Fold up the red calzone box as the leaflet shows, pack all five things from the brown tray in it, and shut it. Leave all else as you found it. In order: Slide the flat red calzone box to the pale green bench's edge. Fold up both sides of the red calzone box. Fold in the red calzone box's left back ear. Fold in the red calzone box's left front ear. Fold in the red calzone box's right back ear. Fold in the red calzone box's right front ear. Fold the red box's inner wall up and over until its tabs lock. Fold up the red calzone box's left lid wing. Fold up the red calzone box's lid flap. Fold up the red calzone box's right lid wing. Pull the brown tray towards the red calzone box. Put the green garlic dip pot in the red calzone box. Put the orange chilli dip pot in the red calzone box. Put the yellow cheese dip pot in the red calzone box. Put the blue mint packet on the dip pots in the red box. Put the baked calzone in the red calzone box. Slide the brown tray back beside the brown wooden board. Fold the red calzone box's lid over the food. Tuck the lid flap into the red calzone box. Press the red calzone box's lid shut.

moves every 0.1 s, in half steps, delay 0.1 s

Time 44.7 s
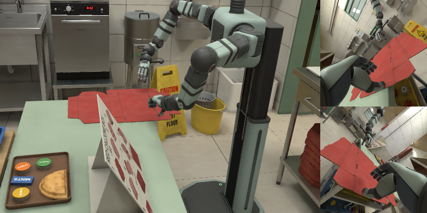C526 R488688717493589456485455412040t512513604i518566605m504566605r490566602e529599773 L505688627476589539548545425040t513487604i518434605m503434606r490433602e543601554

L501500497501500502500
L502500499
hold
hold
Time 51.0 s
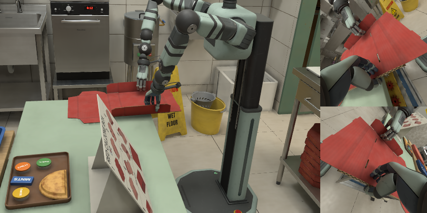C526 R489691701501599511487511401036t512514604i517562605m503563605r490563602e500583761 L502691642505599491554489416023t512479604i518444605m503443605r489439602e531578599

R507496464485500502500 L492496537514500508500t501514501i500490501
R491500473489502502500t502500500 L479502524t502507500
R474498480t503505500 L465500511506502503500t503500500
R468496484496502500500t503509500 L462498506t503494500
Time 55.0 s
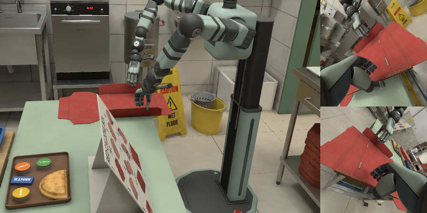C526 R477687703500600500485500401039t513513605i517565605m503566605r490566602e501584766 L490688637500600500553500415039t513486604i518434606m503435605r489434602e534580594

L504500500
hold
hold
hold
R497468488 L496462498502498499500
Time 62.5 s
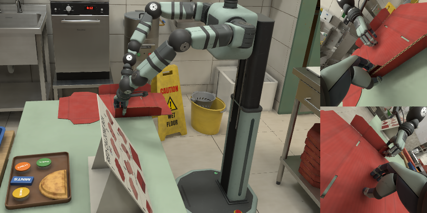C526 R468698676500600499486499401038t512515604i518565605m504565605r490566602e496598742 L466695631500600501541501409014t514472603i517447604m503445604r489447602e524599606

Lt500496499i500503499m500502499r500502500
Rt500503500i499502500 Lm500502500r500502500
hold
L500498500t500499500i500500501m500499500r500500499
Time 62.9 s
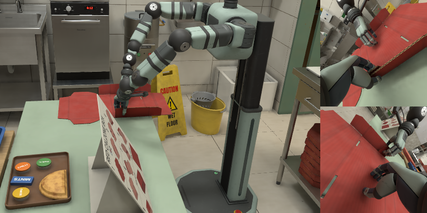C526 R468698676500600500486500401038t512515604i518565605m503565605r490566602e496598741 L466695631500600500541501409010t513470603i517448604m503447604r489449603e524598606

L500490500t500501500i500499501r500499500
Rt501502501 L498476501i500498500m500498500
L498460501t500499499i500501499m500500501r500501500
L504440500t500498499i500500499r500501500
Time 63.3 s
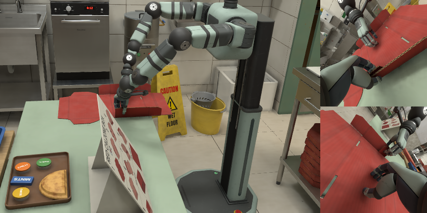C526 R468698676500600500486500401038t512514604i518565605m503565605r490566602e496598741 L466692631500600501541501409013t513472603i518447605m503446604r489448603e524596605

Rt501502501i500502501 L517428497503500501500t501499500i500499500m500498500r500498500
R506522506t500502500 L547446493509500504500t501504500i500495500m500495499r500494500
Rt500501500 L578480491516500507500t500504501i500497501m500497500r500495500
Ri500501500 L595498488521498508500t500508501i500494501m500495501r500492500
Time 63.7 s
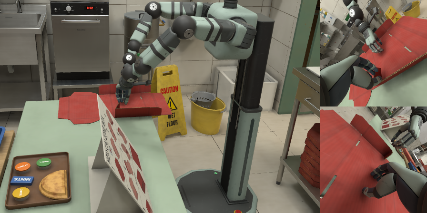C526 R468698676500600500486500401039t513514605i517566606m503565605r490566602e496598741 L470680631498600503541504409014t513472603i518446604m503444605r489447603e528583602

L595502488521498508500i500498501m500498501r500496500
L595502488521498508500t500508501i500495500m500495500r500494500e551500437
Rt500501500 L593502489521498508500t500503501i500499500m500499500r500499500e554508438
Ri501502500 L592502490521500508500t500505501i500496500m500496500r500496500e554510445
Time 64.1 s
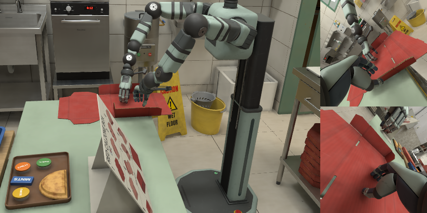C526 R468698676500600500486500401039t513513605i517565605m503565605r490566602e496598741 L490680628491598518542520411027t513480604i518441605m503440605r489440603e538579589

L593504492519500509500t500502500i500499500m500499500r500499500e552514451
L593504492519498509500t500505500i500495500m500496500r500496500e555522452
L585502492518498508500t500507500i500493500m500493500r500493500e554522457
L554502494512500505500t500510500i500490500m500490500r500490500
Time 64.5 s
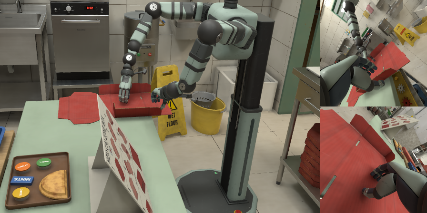C526 R468698676500600500486500401039t513513604i517565605m503566605r490566602e496598741 L513680626483593533541537417036t513485605i518437605m503436605r489436603e553584575

L518500499t500509500i500491500m500491500r500491499
Rt500501501
L498500504
Ri501502501
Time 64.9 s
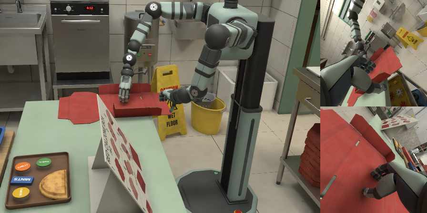C526 R468698676499600500486500401039t513513604i518565605m503565605r490566602e496599741 L517680626481591536540541418054t513494605i518427605m503427605r489427602e555584574

hold
L499516503502500499500
L498544504505500501500
L497566506509500504500
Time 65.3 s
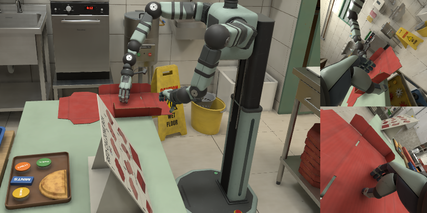C526 R468698676499600500486500401039t513513605i518565606m503566605r490566602e496598741 L517682626482591537540542418056t513495605i518426605m503426605r489426602e554589574

L497574506510500506500
Rt500500499 L499568505509500504500
L499556505507500505500
Ri500503500 L497538515
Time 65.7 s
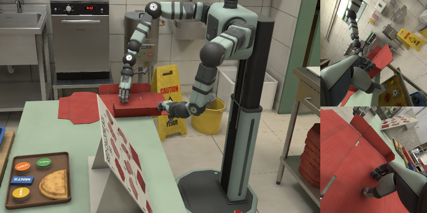C526 R468698675499600500486500401040t513513605i518565606m503566605r490566602e496598741 L517696627479588543538548421056t513495605i518426605m503426605r489426602e552603574

L497518534503500501500
Rt499501500 L493502543499502498500
Ri500503500 L489494541494506497500
L485490534488508495500t500498500i500501500m500501500r500501500
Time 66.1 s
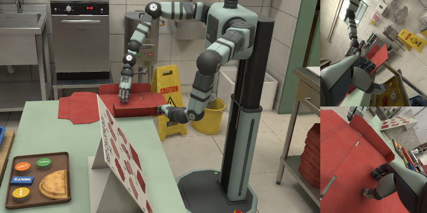C526 R468698675499600499486499401040t513513604i518565605m503566605r490566602e496599742 L516701633479587545537550422056t513495605i518426605m503426605r489426602e549610577

Rt500501501 L479488531483508494500t500493500i500504500m500502500
L474486527478508490500t500487500i500507500m500504500r500501500
L472486523472508488500t501480497i500511499m500506499
L469486518468508489500t500502500i500501500m500501500r500501500
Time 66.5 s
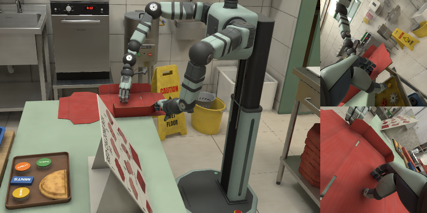C526 R468698675500600499486499401040t512513604i518566605m503566605r490566602e496599741 L512698639485592536535539415048t513489605i518430605m503428605r489428602e541601582

L466488513465508488500i500497500
L463488508465508488500t499509501i500497501m500501501r500504501
Rt500501501 L462490506471508489500m500502500r500505501
L463494501477508493500t500497500i500504500m500504500r500503500
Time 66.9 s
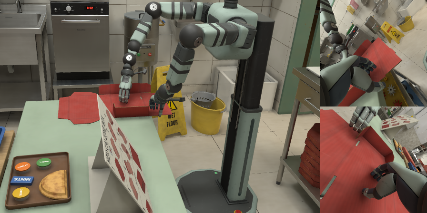C526 R468698676500600500486500401040t513513604i518566605m503566605r490566602e496598741 L504696641496599511531511406045t513489605i518431606m503431605r489431602e531586596

L466498497484508496500i500501500m500501500r500503500
L470500492489508497500t501491499i500504499m500502500r500505500
L474500487495506499500t501484497i500508499m500505499
L480502486499504498500t501483497i500509499m500506499r500504500
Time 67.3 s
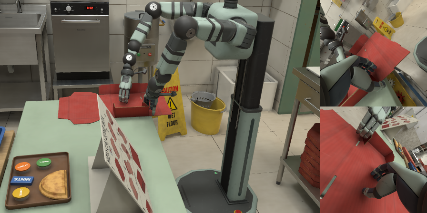C526 R468698676500600500486500401040t513514605i518566605m503566605r490566602e496598741 L498695640499600501526501404040t513486605i518434606m503433605r490435602e528584601

L484502489t501481495i500512498m500508499r500504499
Rt500499500 L488502491t501489497m500506499
L490502494t500488496i500509498m500506499r500503499
Ri500501501 L489500497i500505499
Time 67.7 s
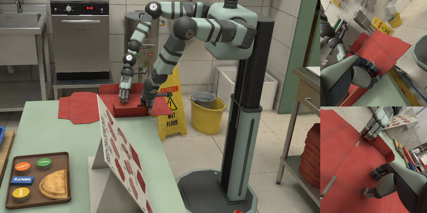C526 R468698676500600500486500401040t512514605i518566605m503566605r490566602e496598741 L495696638501600500524500403012t515468601i518446604m503441604r490439602e528585602

Lt499490497i500505499m500505500
Ri501501501 L495498503t500491497i500504499m500505499r500502500
L496498505t500491497i499505499m500505499r500502500
Lt500491497i499506499m500505499r500502500
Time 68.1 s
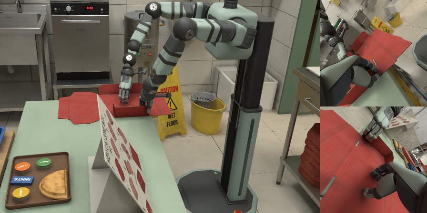C526 R468698675499600499486499401040t512513604i518565606m503566605r490566602e496599741 L494696637501600500525500403003t515464600i518451603m503446604r490440602e527586602

Lt499490496r500502500
Li500507498m501505499r500502500
Ri500502500 Lt499489495i500508497
L497498502t500494498i500504499m500502500
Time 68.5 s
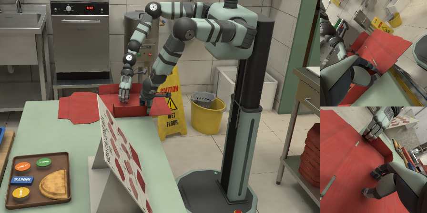C526 R468698675499600499486499401040t513513604i518565606m503566605r490566602e496599741 L494696637501600500524500403000t515463601i517452604m503448604r490443602e527586602

L499494503t501500500i500499500m499499500r500499500
L501484502t500501500
L502468503m500499500r500498500e511474491
L505448504t500498499i500501500m500501500r500499500
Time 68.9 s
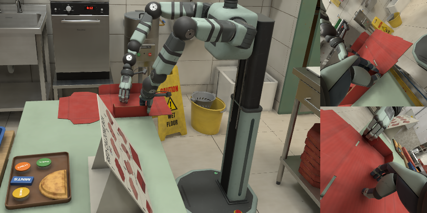C526 R468698675500600499486499401040t513513604i518566605m503566605r490566602e496598741 L494694637500600500525500403004t515465602i517451604m503447604r490443602e528584602

Ri500502500 L506424503i499500500m500500499
Rt500501501 L498430501497500499500t500500499i500497500m500497499r500497500
L482464497492500498500t499508501i500492501m500492500r500493500
L470494492488500495500t498516502i500487501m500489501r500490500
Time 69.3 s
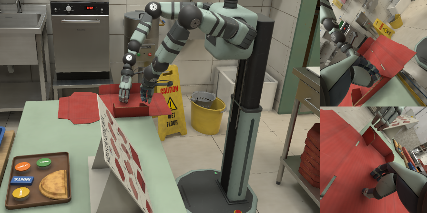C526 R468698675500600500486499401040t512513604i518566605m503566605r490566602e496598741 L494681637500600500525500403003t515464601i517451604m503447604r490441602e532573601

L463502492486500496500t498520503i500485501m500487501r500488500
L463504492487500498500t498520502i500485501m500487501r500488500
Ri500501500 L465502492489500497500t499518502i501486501m500487501r500488500
Ri500501500 L465502492488500495500t499515500i501487500m501488500r500489500
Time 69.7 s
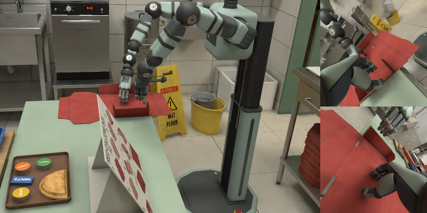C526 R468698676500600500486500401040t512513605i518566605m503566605r490566602e496598741 L487680635502600491524491403037t513483604i517435605m503433605r490428602e529572606

Ri500500499 L465500492487500498500t500514500i500488500m501488500r500491500
Ri500499500 L465500492487500498500t500513500i500488500m500489500r500491500
Rt500499500 L465502492486500496500t500510500m500492500
L464502493487500498500m500496500r500494500
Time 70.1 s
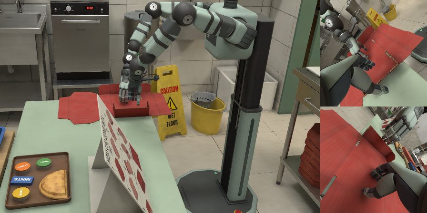C526 R468698676500600500486500401040t512513605i518566605m503566605r490566602e496598741 L480680633504598482524482405071t512501605i518418606m504418605r490416602e526574611

L464500493489500497500m500499500r500498500
L471508494489500497500
Rt501500500 L479520496r500502500
L487528498496500500500r500503500
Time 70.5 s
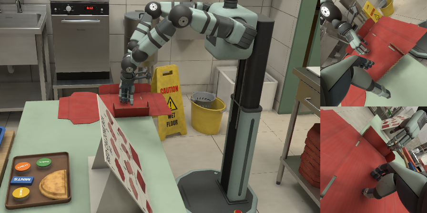C526 R468698675500600500486500401040t512513605i518566605m503566605r490566602e496598741 L473681631507596474523473407080t512507604i518415605m503414605r490411602e523577616

L488530500496500500500
L488530500495500499500
L488530500
L490526506497500499500t500497500i500501500m500503500r500503500
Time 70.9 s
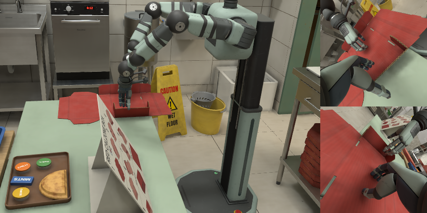C526 R468698675500600500486500401040t513513604i518566605m503566605r490566602e496598741 L470687631507595470523470408080t512507604i518415605m503414605r490414602e521584619

L491520519495500499500t500497501i500499500m500501500
L493516527493500500500t500491502i500503501m500502500r500505500
L493512532493500500500t500498500i500501500m500502500r500502500
L495510526495500499500t500498499i500504500m500505500r500503500
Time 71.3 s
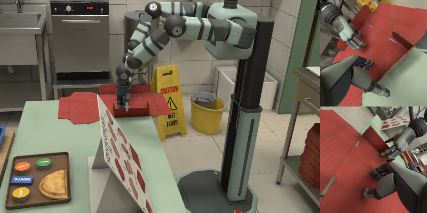C526 R468698675500600500486499401040t513513604i518566605m503566605r490566602e496598741 L468692635508594466523465409074t512502606i518416606m503416605r490418602e519589624

Ri499500501 L497508518497500499500i500501500
Rt501501501 L497512511t500504499i500499499
L499516505i500497498
R505522509502500499500 L501520502i500496498
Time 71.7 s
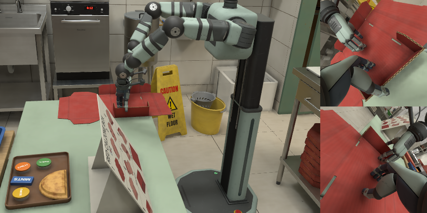C526 R468698675500600499486499401040t512513604i518565606m503566605r490566602e496598741 L467694638509593465523464410070t513503604i517421607m503420605r490420602e518591626

L500522500t500493501i500493498r500502500
L501526497t501483502i500497499m500503500
Ri500499499 Lt501474502i499502501m500505500
Rt502499500i501499499 Lt501474500i499503500m500506499
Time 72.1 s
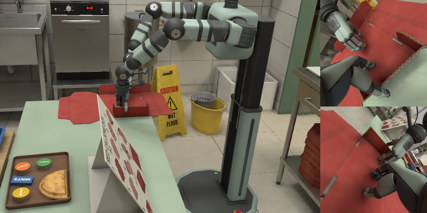C526 R469698676499600499486499401039t512514605i517566606m503566605r490566602e496599741 L467695639508594466523465409067t512503604i518424608m504422605r490421602e518593626

Li499504500m500506499
Lt500486499i499504500m500503500r500503500
R504496507t503499500 L504526500t500496500i499500500m500499501
R504452507 L504528500t499500500i499499499m500497500
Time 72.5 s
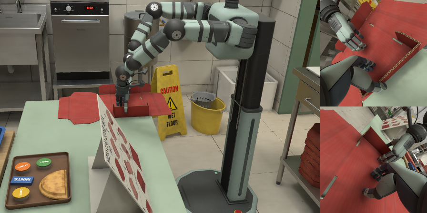C526 R469698676499600500486500401039t512513604i517565605m503565605r490566602e496599741 L467695638508594468523467409054t514491605i519421607m504428605r490422602e518594625

R492416507497504499500t501499500 Lt499501500i498497499m500496500
R485410514496510498500t499500500e508438537 Lt498500500i498495499
R475436524496520493500t499500500i500501500r500501500e507464540 Lt499500500i498493499m500498500
R461470537494528490500t499500500e505492541 Lt499500500
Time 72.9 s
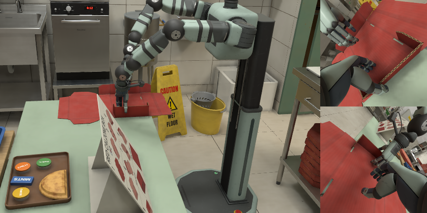C526 R467683678501600499481499402040t514513604i518565605m503566605r490566602e497586748 L467695639507594468523467408061t514498604i519424607m504425605r490424602e518594625

R453494542493532488500t499499500m500501500 Lm500499500
R454502543493534488500 Lt499500500i499492498
R454502543493534488500 Li499491498m500499500
R454502543493534488500
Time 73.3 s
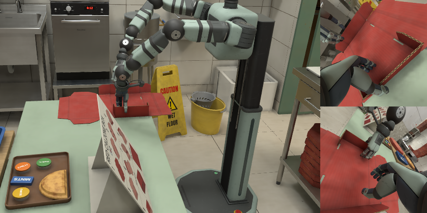C526 R458680687508599493458497409041t513512604i518566605m503566605r490567602e498589756 L467695639508594468523467408063t513500604i519425607m503424605r490424602e518593625

R454502541493534488500i500501500r500501500 Lt499499500
R454502541491534489500
R453502542492534491500t500499500m500501500
R454502543494534490500
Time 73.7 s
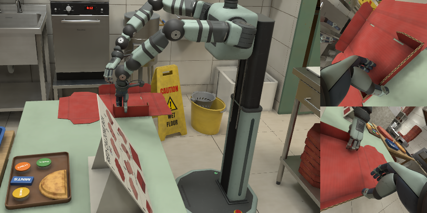C526 R450681695514598485439497421042t513512604i518567605m503566605r490567602e498591760 L467695639508594468523467408064t513500604i519425607m503423605r490424602e518593625

R455500542493534488500r500501500
R455500542493534488500
R464522530495528491500
R483558507
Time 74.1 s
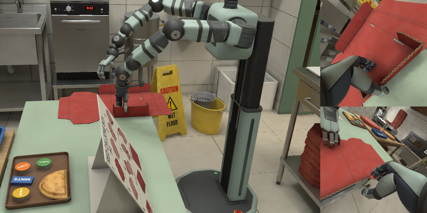C526 R440681704517596476421499439043t512511604i518567605m503567605r489568602e499594763 L467695639508594468523467408064t513500604i519425607m503423605r490424602e518593625

R496574493
R501564490
R502540483
R502520468
